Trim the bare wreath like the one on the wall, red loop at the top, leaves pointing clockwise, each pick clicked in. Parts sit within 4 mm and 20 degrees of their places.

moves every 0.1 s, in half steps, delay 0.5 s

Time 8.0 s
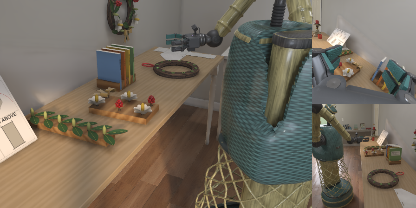C526 R515597627402506482482498598112e651504652

hold
B500500502
B498500508
B497500516
B496500524
R498500499 B494500531
R498500499 B492500539
B491500546
R498500496 B490500553
B489499559
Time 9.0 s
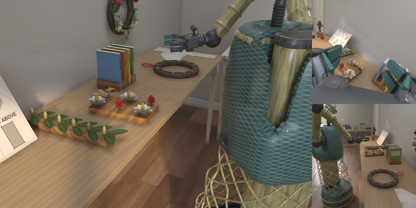C526 R511597621403506478478498597112e646504652

B487499564
B486499568
B486499572
B485499576
R498500499 B485499579
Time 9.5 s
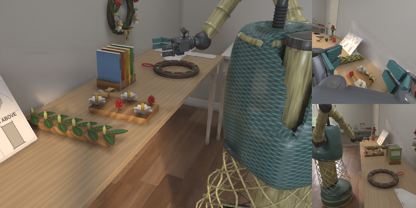C526 R498597596408506461460498592112e624504651

B484499582
B484499583
B484499584
B484499583
B484499582
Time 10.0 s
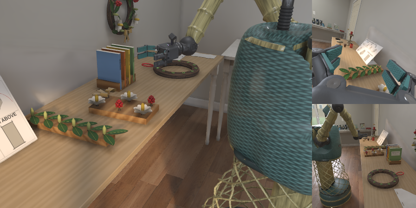C526 R488597560421506439439498579112e600503645

B484499581
B484499578
B485499575
B486499571
B487499566
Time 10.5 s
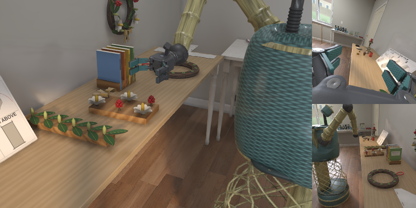C526 R489597506446506416416498554112e563503623

B488499561
B489499555
R499500502 B491499549
B492499542
R499500502 B493499535
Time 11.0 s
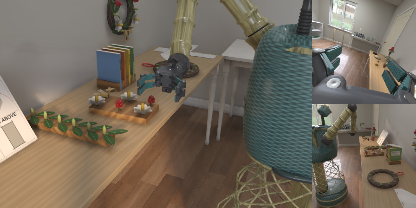C526 R504597466471506404404498529112e543503598

B494499527
B496499519
R499500502 B498500512
R498500503
hold
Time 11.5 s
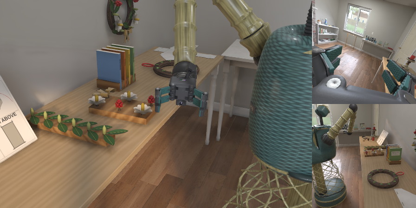C526 R518597443489506401401498511112e534504580

hold
hold
hold
hold
R501500498
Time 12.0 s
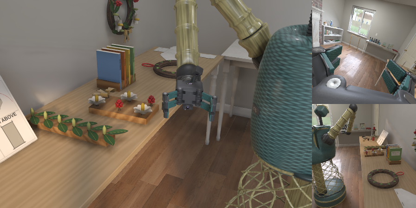C526 R522597439493506400400498507112e532504576

R499504497503498499500e494506506
R499506494506498499500e489514514
R497506493506496499500e485518517
R497508493507496497500e481522519
R495512490508496498500e478526524
R492512490511494497500e476530527
R488512493513494499500e474534534
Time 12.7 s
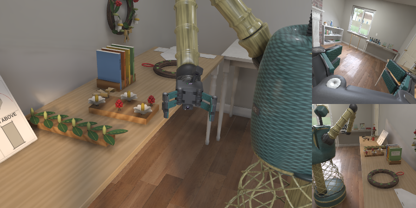C526 R522598438493508401400498507112e531505578

R486514496514496500500e472540537
R480516497515496498500e470546540
R476514501517496499500e471550543
R469516504517496499500e470554545
R465518511519498500500e471558546
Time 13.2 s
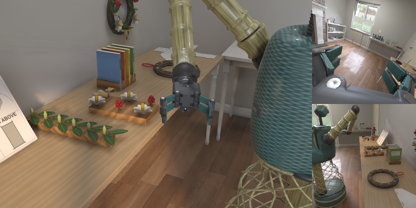C526 R520601436498516401400500502112e525512584

R454518516521500501500
R450518523521502501500
R443520531522502499500
R436522538523504500500
R426526550523508500500e487566551
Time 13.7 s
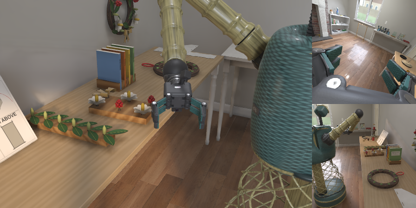C526 R515605436501529404400500499112e518523593

R426526555525510501500e490566550
R423528563526512500500e491570549
R419530572527512498500e495564549
R420532582527514498500e500564549
R423532589527516498500e504560547
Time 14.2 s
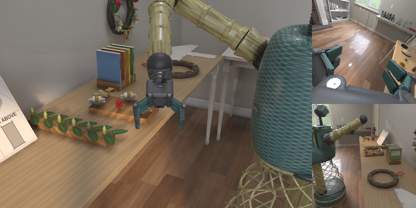C526 R498611445498549413400500502112e511545610

R426532593525516497500e507556545
R431532596526516495500e508554540
R436532599526516495500e509552539
R442530601525518494500e511546535
R451530597523516493500e511542531
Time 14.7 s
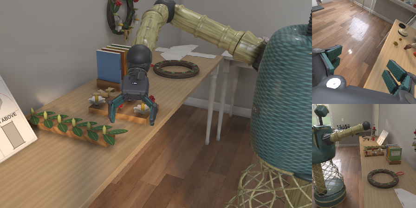C526 R477619465490569428401500513112e510564624

R459528592523516493500e513536529
R463524585520514494500e512534526
R470522578518512494500e511532524
R478518569515512495500e510526518
R483516558515510495500e508522514
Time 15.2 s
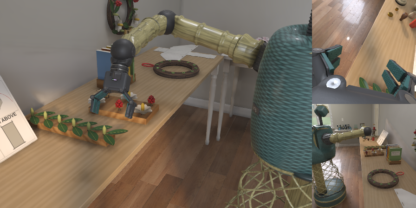C526 R459628492485584448404500528112e513578635

R488512546512508496500e507512511
R493508531508504498500e505508508
R496502518506502499500e502506504
R499500506
R500500500
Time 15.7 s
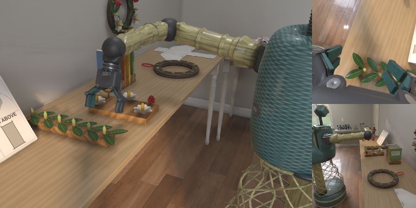C526 R451634513485592463408500539112e516585641

R501500498
hold
hold
hold
hold
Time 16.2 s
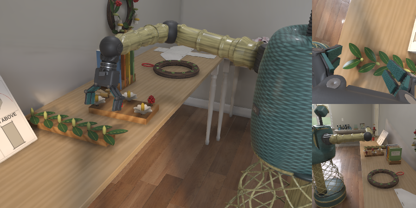C526 R449636521486594470410500543112e518588643

R501498498
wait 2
R499502497500502500460
R497510498500502500460
R494522499500500500460
R493536500500500500460
R494546499500500500467
R497558498
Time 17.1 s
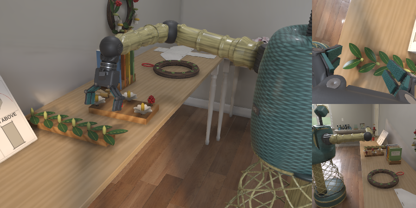C526 R449636521485594470410500543107e517588642

R500566500
R500564500
R500554500e498530499
R501536498
R501522498500500500462
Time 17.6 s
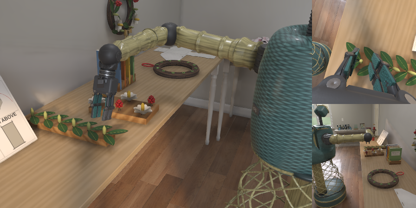C526 R447647520486594470410500543038e517592642

R501508498
hold
hold
R500496500
R500482500
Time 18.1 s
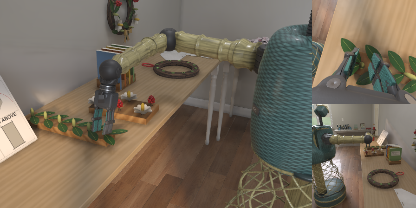C526 R447659521486594470410500543032e516598642

R502464501
R503436502500502500500
R505416510500506500500
R514412537500518500500e528462531
R527422571500534500500e549472557
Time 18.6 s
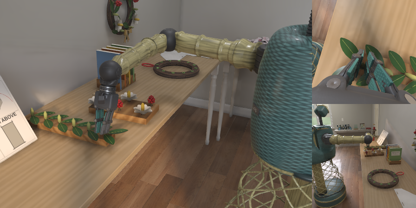C526 R447658521486594470410500543014e517597642

R537448599500546500500e568478573
R542476611501552498500e578488579
R544494615501554498500e583500578
R545500617501556498500e587500573
R546500618501556498500e590504571
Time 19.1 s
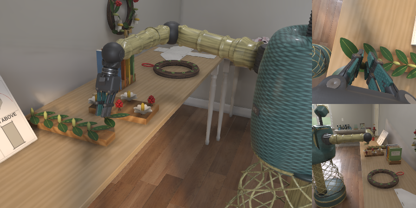C526 R450638529481594472417500556014e523588649

R546500618501556498500e590506563
R546502618501556498500e590508556
R546502618503556499500e590510552
R548500620503556499500e592514548
R549500618501556498500
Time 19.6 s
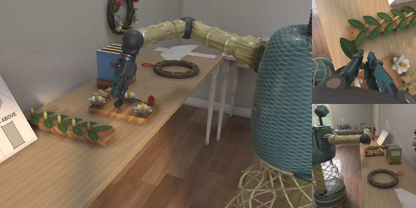C526 R462635560470594484454501589014e546587670

R547502617501556498500
R547502617501556498500
R549500618503556499500
R549500618503556499500
R550500616501556498500
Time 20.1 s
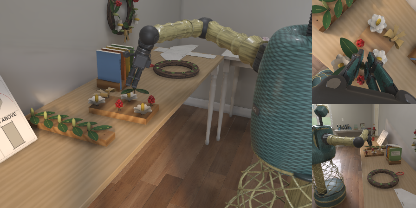C526 R475635593466594501505501600014e572591684

R550502616501556498500
R552502617503556499500
R552500617503556499500
R552498617501556498500
R552500617501556498500e568512505
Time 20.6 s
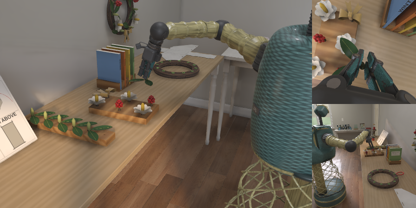C526 R488635625471594517554501584014e597595692

R552500617501556498500e563508501
R553500616503556499500
R553500616503558499500
R553500616501558498500
R553500616501556498500
